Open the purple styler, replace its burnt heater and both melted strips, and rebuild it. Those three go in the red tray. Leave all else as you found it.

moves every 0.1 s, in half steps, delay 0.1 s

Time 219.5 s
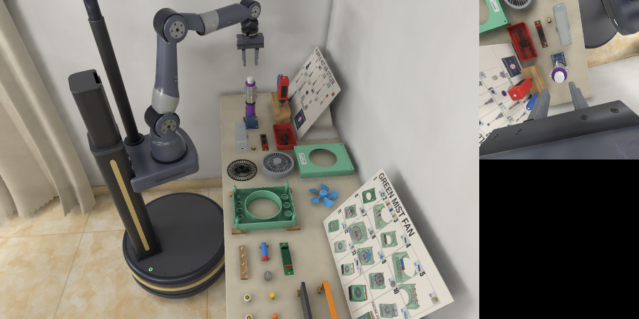C543 R509674584501600500400501491040e439610534

hold
hold
hold
hold
hold
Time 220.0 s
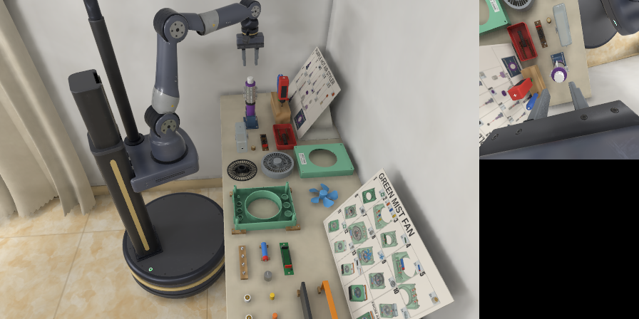C543 R509674584501600500400501491040e439610535

hold
hold
hold
hold
hold
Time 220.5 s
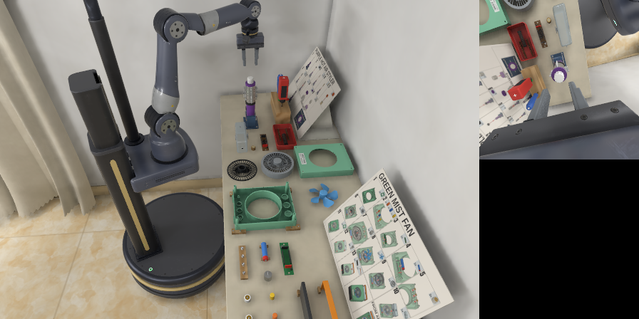C543 R509674584501600500400501491040e439610535

done
